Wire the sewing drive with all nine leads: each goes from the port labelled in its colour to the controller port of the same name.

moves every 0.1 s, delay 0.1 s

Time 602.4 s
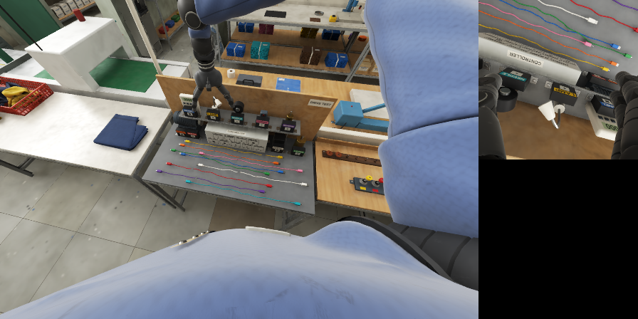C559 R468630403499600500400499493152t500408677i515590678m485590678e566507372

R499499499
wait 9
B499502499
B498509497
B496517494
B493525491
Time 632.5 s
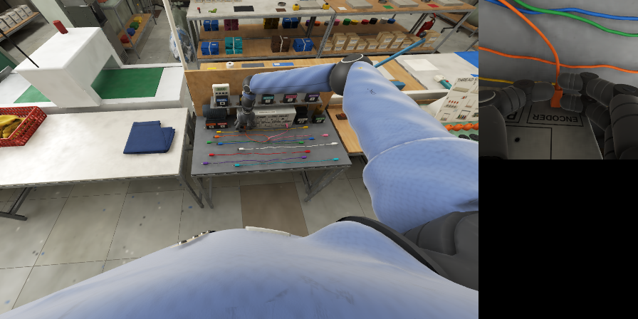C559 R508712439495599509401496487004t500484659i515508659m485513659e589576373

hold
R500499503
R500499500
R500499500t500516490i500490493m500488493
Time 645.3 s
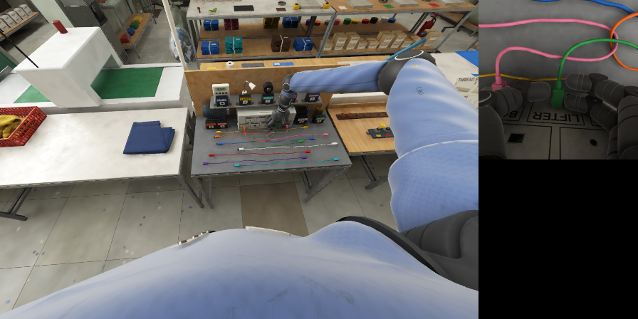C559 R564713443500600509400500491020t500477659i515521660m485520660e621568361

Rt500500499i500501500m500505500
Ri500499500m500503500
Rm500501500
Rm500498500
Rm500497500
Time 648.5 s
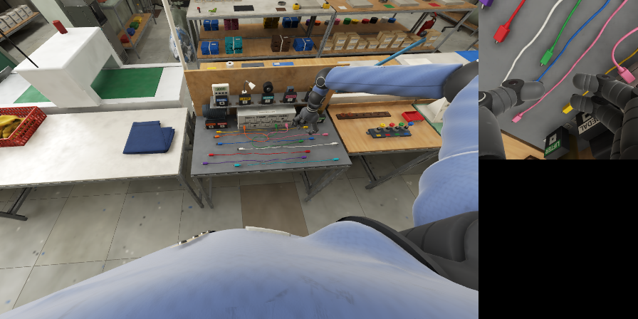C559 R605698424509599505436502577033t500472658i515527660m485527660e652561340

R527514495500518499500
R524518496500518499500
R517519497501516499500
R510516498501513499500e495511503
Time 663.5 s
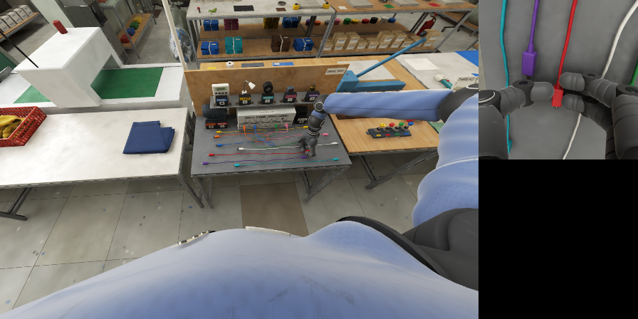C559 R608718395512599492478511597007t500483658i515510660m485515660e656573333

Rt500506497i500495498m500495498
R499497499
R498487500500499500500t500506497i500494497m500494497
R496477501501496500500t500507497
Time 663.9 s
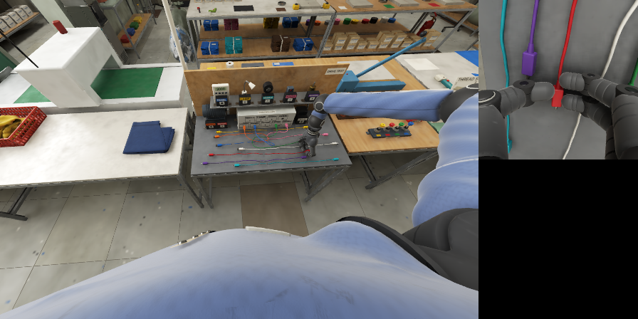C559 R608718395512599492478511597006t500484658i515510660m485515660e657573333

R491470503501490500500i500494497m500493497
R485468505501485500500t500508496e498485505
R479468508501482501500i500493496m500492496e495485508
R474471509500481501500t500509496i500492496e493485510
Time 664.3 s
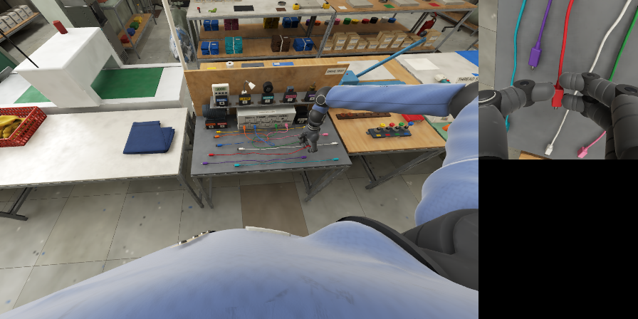C559 R604707397513599495464509593006t500484658i515510660m485515660e658568333

R471476509500481501500t500509495m500491496
R468479510501481501500t500510495
R466485509500482501500i500491495m500490495
R464489510500482501500t500511494
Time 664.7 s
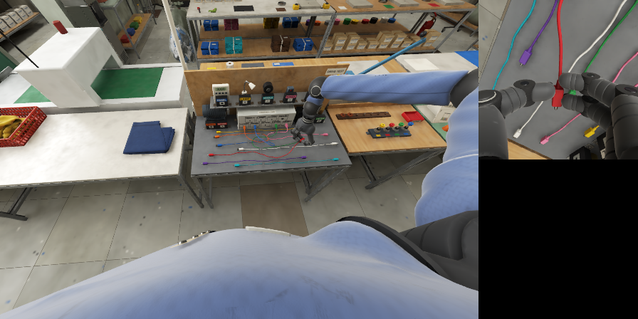C559 R592697402512599500438507578005t500485658i515510660m485515660e654562338

R463493511500482501500
R463497512501482502500i500490495m500489495e481499517
R464501513501481502500t500512493i500489494m500489494e478501518
R465503513500481502500e477502518
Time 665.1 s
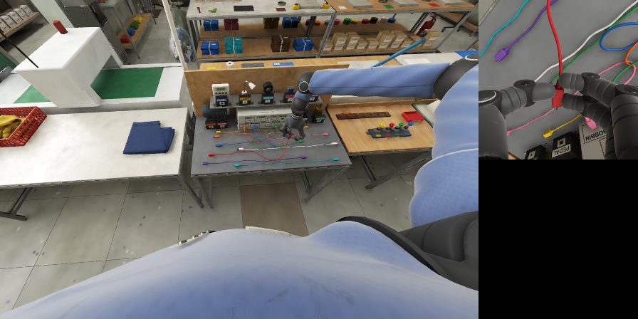C559 R576694407509600503419506558005t500485658i515510660m485515660e646561345

R465506515500482502500
R467509517500482502500t500514492i500488493m500488493
R469511519501481502500
R472513521501481501500
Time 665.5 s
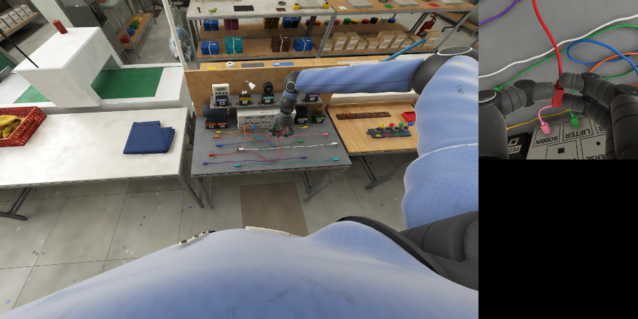C559 R561697414505600505406504533005t500485658i515510660m485515660e635562354

R475514523500482501500i500487493m500487493
R478515525500482502500
R482517528500483502500e473509513
R486517528500485501500e470508514
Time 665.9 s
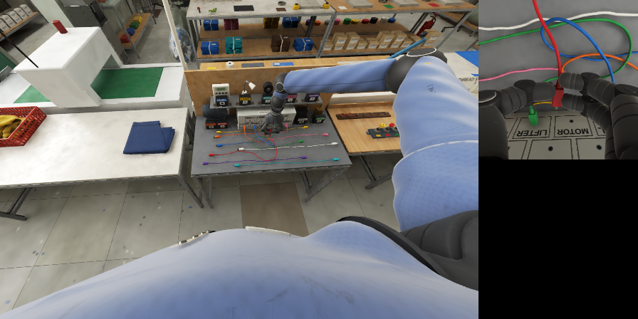C559 R550704425502600505400502504005t500485658i515510660m485515660e623566360

R490513526501490501500
R495509521501496500500
R499504511501499500500
hold
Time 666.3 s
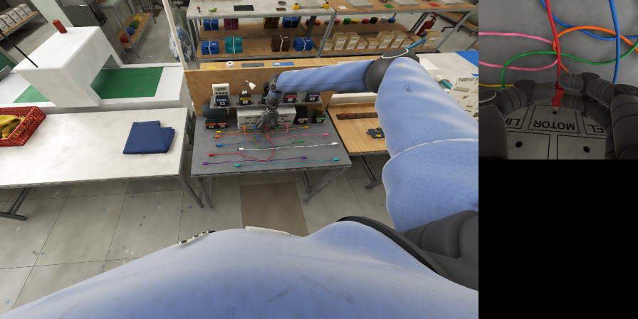C559 R546711436500600505401500488005t500485658i515510660m485515660e612569365

hold
hold
hold
R498499501500501500500
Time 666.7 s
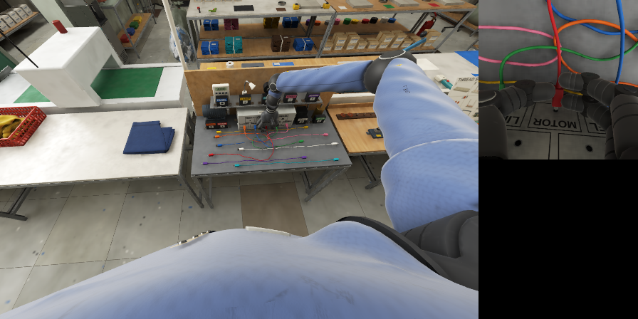C559 R546712437499600505401500488005t500485658i515510660m485515660e612570365

R498500502500502500500
R498500503
R499499503
R500498504
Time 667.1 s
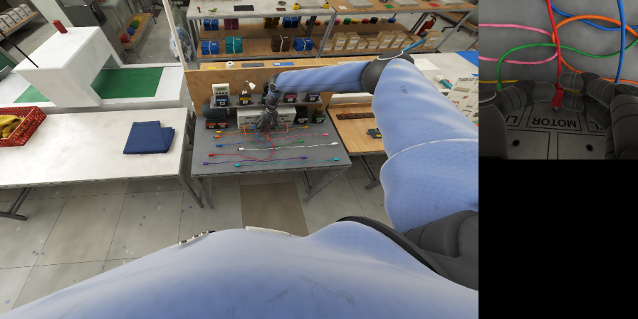C559 R546712438499600505401500490005t500485658i515510660m485515660e611570366

R499497504
R499498504
hold
hold
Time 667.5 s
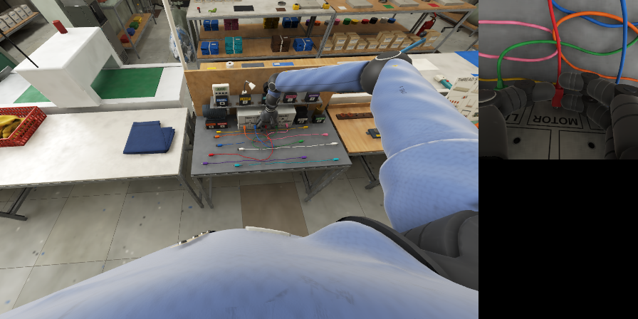C559 R546712440499600505401500490005t500485658i515510661m485515660e610571366

hold
R499498505t500520487i500483489m500482490
R498498507t500521486i500482488
R498497509m500481489
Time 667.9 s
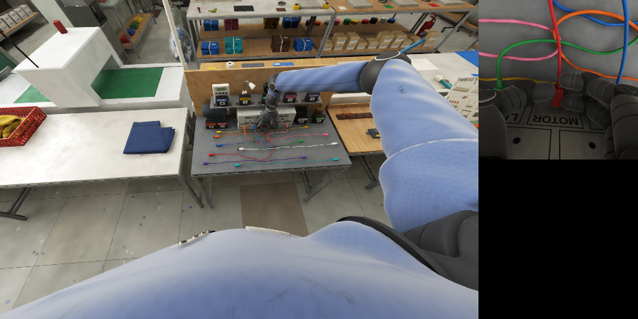C559 R546712440499600505401500490005t500485658i515510661m485514660e610571367

R498497510t500522486i500481488
hold
hold
R499498503
R499498500t500521486i500482489m500482490
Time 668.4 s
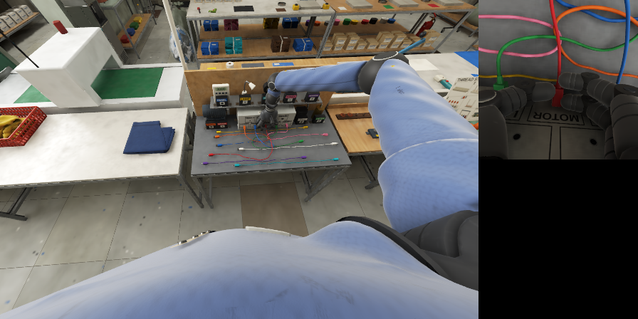C559 R546712442499600505401500490004t500485658i515509660m485514660e609571367

R499498499t500515490i500489492m500487493
Rt500502497i500502497m500499497
Rt500492500i500512500m500507500
Rt500491500i500513500m500508500
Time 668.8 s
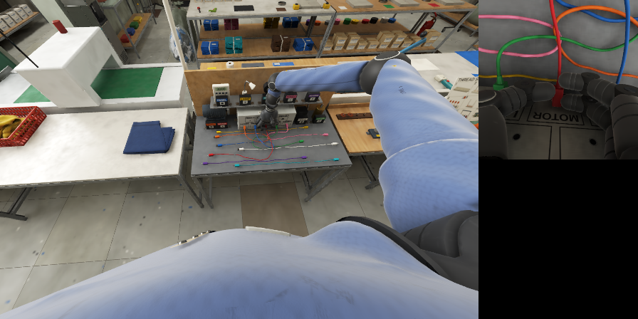C559 R546712441499600505401500490005t500484658i515510660m485515660e609571366

Rt500490502i500512501m500508501
Rt500496501i500505501m500504501
Ri500501500m500501500
Rt500501500
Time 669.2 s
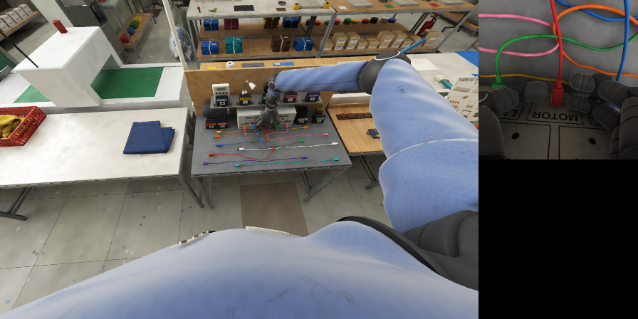C559 R546712441499600505401500490026t500475659i515523660m485523660e610571366

hold
Rt500501500
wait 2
R500488495t500496500i500504500m500504500
R503477489e510486498
R513471483
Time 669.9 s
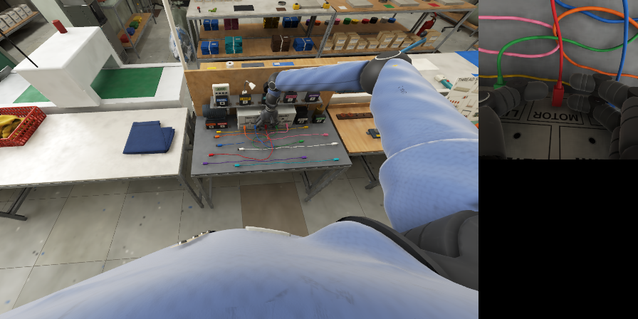C559 R546710440499600505401500490026t500475659i515523660m485524660e611570366

R524472479501500500500
R536475482
R542479489501499500500
R545483496e532487481
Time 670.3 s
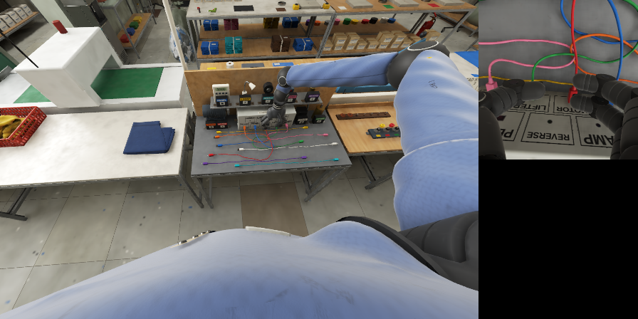C559 R556699433500600507401500490032t500472659i515527660m485527660e625562360

R547486500501500500500
R548489503501500500500
R548491505
R548494507501499500500e518498487
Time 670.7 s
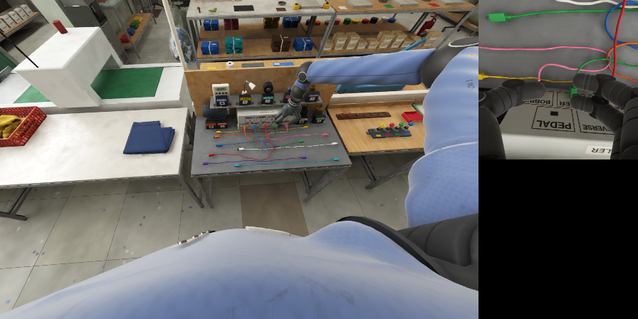C559 R577693433499600509401500489032t500472659i515527660m485527660e640556351

R548498509e515498487
R548501511502500500500e513501489
R546504512
R545510512502500500500
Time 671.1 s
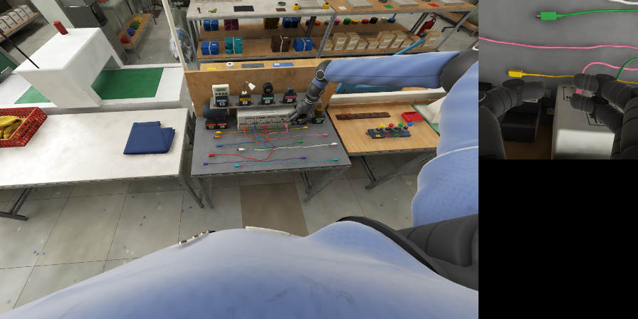C559 R598693438498599511401500488032t500472659i515527660m485527660e647556345

R543513515
R539521516502500499500
R533526517
R523527513502499499500e486520511
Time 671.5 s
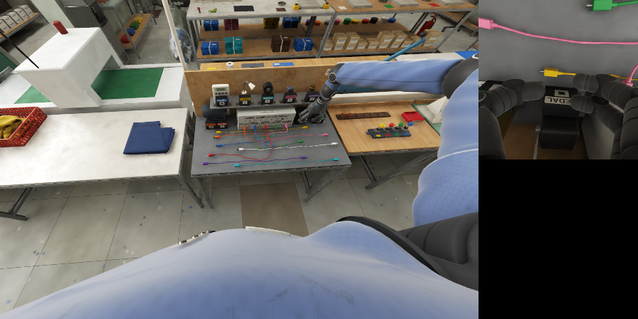C559 R618700445498599513401500488032t500472659i515527660m485527660e649560343

R513522510e487516508
R505512504
hold
hold
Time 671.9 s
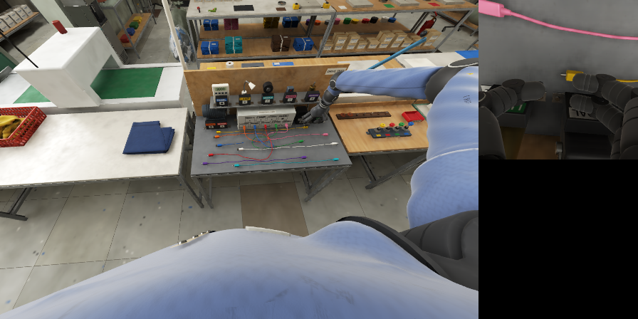C559 R626710449498599513401500487032t500472659i515527660m485527660e645565345

hold
hold
hold
R498498500
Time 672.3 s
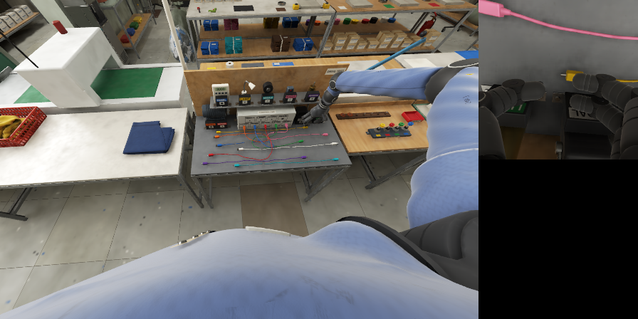C559 R626710449499599514401500487032t500472659i515527660m485527660e645565345

hold
hold
hold
R498507498500503500500t500504499i500499500m500499500
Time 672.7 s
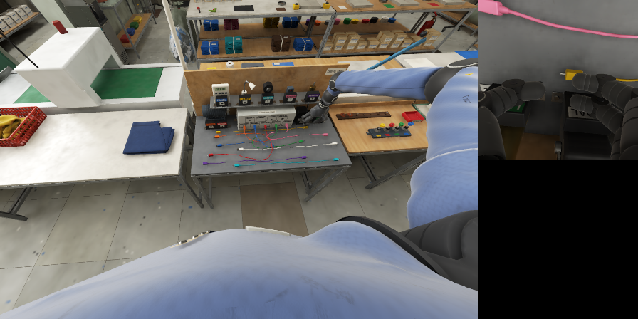C559 R625710450499599514401501487032t500472659i515527660m485527660e645565345

R497516497500505501500t500508497i500495498m500495498
R498517497500504500500t500503499i500499499m500499499
R500511497t500506498i500495498m500495498
R499505496501501500500t500510496i500492497m500492497
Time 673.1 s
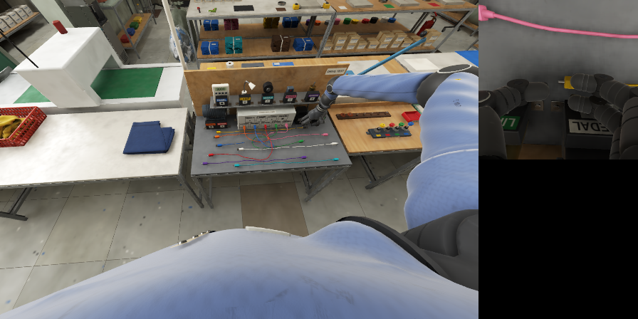C559 R625716449499599514400500492024t500477657i515524659m485524659e643569346

R500501494t500512494i500491497m500490496
R500498489t500508497i500493498
R500497483t500490505i500505504m500505504
R500498481
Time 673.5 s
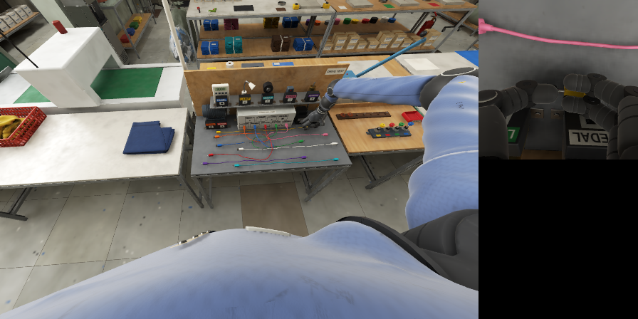C559 R625718446499599515400500493004t500488653i515515656m485515655e645570344

R500498479
R500499480m500504502e508498493
R500499483
R499498489
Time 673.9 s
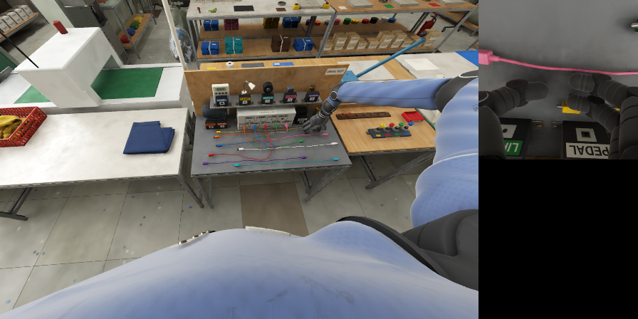C559 R625718438499599515400500493024t500476658i515522660m485522660e652568339

hold
hold
hold
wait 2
R501498498
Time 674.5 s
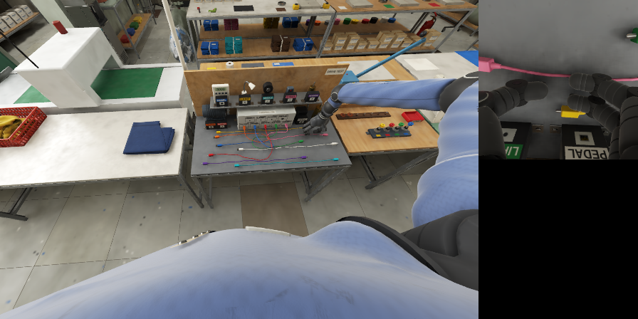C559 R626718436499599515400500493024t500476658i515522660m485523660e653568337

hold
hold
hold
R499490499500501500500t500496500i500505500m500504500
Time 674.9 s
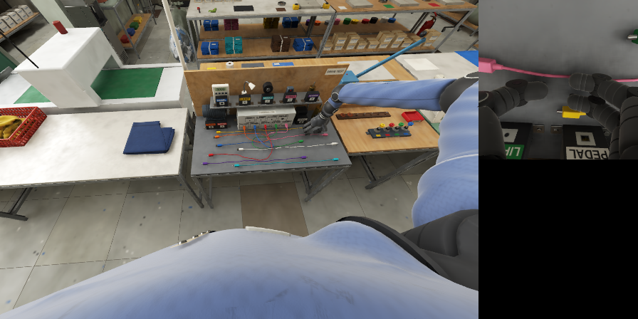C559 R626718436499599515400500493024t500476658i515522660m485523660e653568337

R499483499500504500500
R498484499500510500500
R497490499499515500500
R496493499499518500500
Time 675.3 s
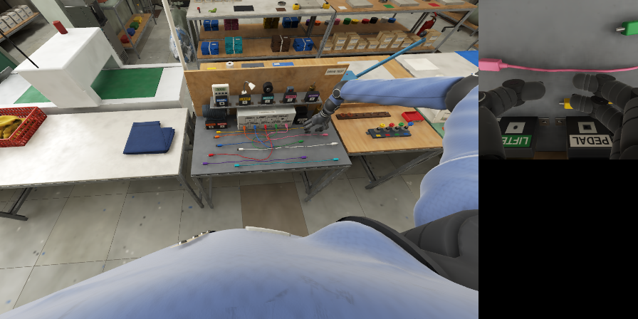C559 R626713436500599515400500504032t500472658i515527660m485526660e655566336

R496494500500518499500
R496494500500518499500
R496494499499519500500e492502507
R496493499499519500500e492503507
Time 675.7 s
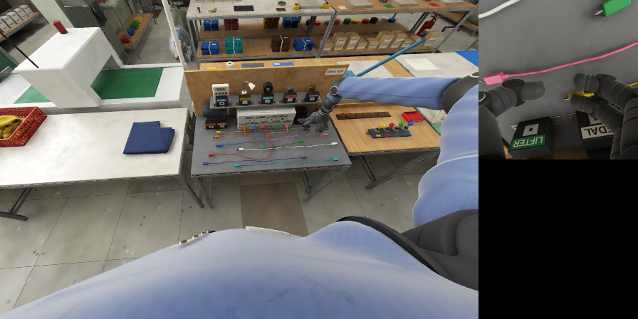C559 R625711436505599513405500532033t500472658i515527660m485527660e654568337

R495493499500519499500e493506506
R495495498500519500500e493507506
R495495499499518500500
R494495500499518500500
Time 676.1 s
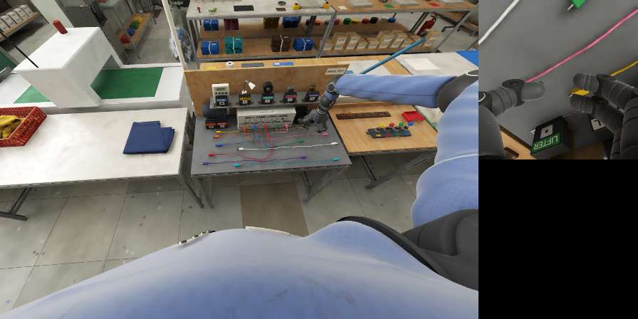C559 R623709436508599511419500558033t500472658i515527660m485527660e652568338

R493496499500518500500
R494497499500519500500
R494498499500519500500
R494498499499518499500
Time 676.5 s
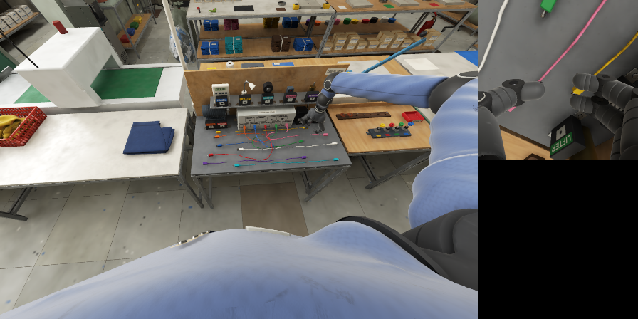C559 R621708436510599507439501579033t500472658i515527660m485527660e650570340

R493498499499518500500
R493499499500519500500e489506508
R495501498500519500500
R495501499500518500500
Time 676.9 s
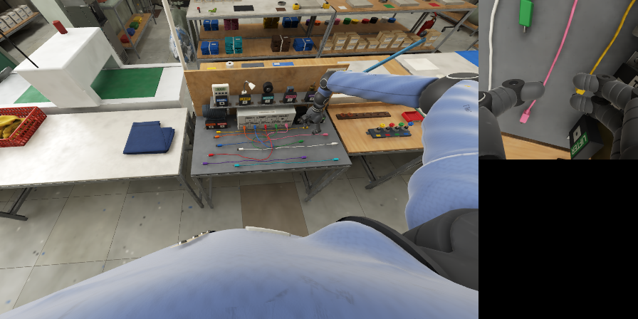C559 R619708435512599503464501593033t500472658i515527660m485527660e647573343

R495502499499518500500
R496502499499516500500
R497501499500512500500
R499499498500506500500
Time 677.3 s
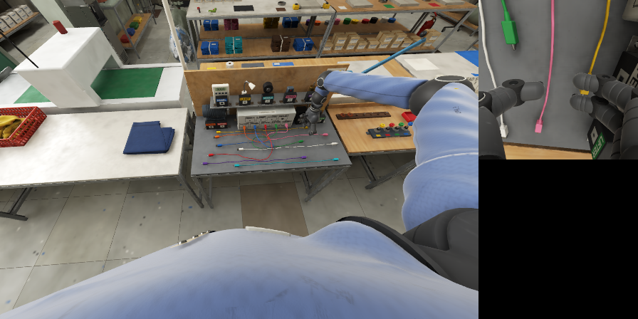C559 R617710435512599499489502599033t500472658i515527660m485527660e643576345

hold
hold
hold
R500490499500497500500t500493501i500507500m500507500
R500482498500494500500t500489506i500515511m500516511
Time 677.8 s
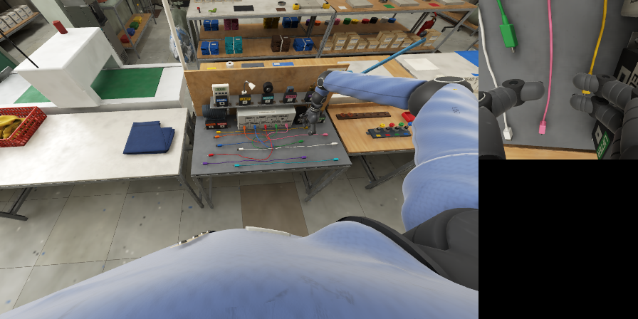C559 R617710435512599499492502600033t500472658i515527660m485527660e643577345

R500479495500489501500t500482516i500517516m500518516
R500480492500484501500t500475516i500523514m500524514e511488493
R501481491500482501500t500478510m500515506e512486492
R501483490500482501500i500513503m500513503e512488491
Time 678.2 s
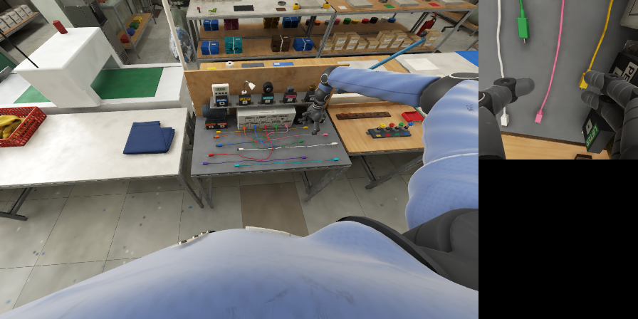C559 R617703434511599501476502597073t500452673i515547675m485548675e648571342

R501484489499482502500
R502484487499482502500t500498500
R502484487499482501500
R502485486499482501500
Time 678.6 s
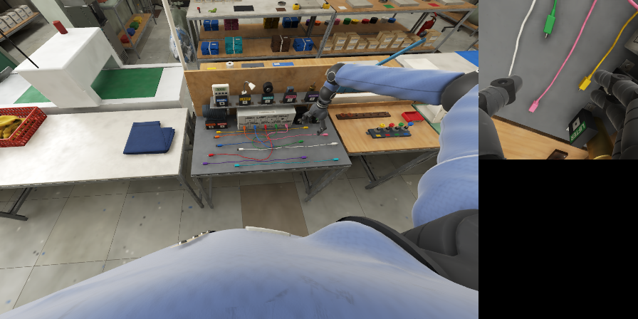C559 R618696429508600503449501586099t500438676i515560678m485560678e655566337

R501485486499482501500
R502485487499482501500
R502486487499482501500
R502486486499482501500e509490491
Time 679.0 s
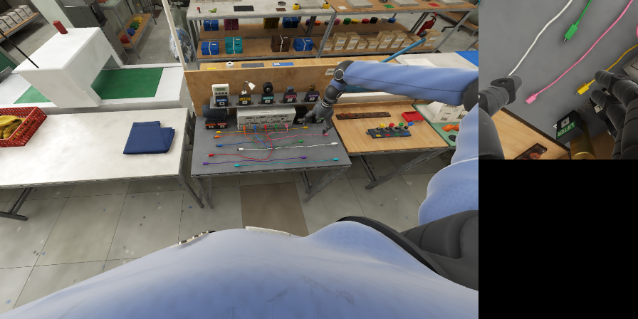C559 R619690424506600504427501569100t500438677i515560678m485560678e660562331

R501485486499482501500
R501484487498482501500
R501485487498482501500
R502485487498482501500
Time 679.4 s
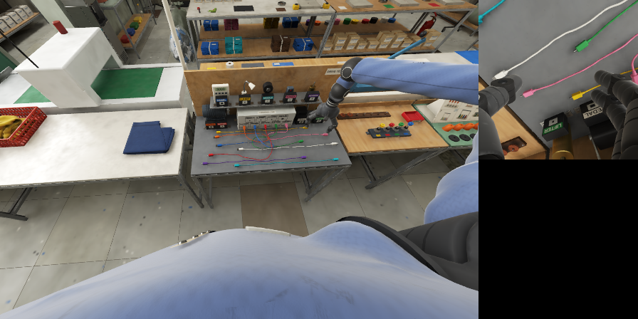C559 R620684418503600504411501545100t500438677i515560678m485560678e665557326

R501485487498482501500
R501483489499482501500
R501483489499482500500
R500483490498483500500e502490497
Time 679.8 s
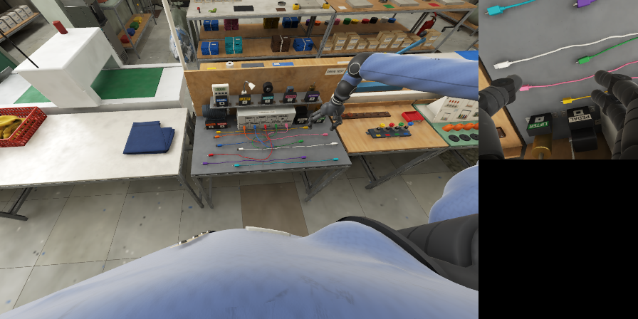C559 R621678413501600503402500518100t500438677i515560678m485560678e669553321

R499485493498485500500
R500488495499489500500
R500493496499494500500
hold
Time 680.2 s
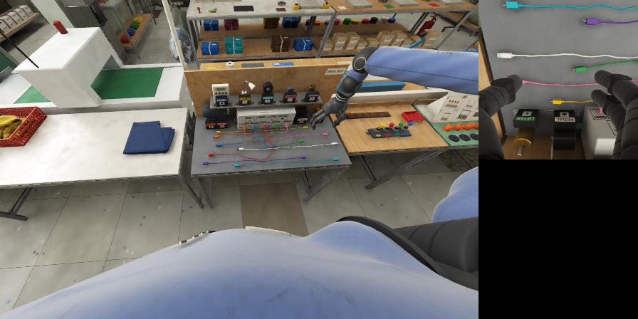C559 R622672410500600501400500496100t500438677i515560678m485560678e670549320

hold
R498503504500505501500t500506500i500496500m500496500
R497508508501510501500t500514500i500488500m500488500
R497512512502514501500
